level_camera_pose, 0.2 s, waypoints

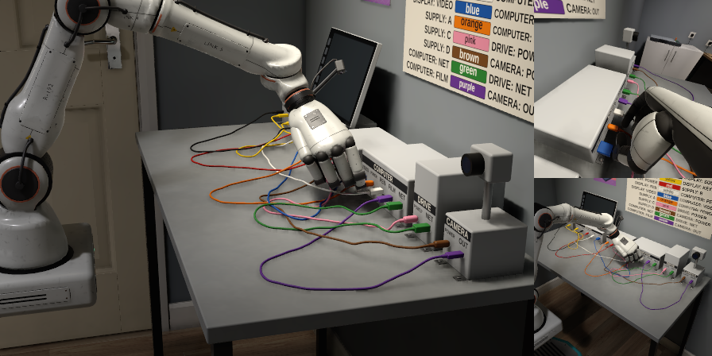R 177 492 1462, 40 91 12, 22 3 -98, 2, tips 25 49 155, 26 84 157, 9 62 104, -14 57 93, -31 56 82. Base. Camera 1327, 0 31 95, 100 1 0
R544623615540591512522503402002t500500500i500500500m500500500r500500500l500500500 B500500500

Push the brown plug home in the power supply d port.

R544623615540591512522503402003t500499500m500500501r500499500l501499503
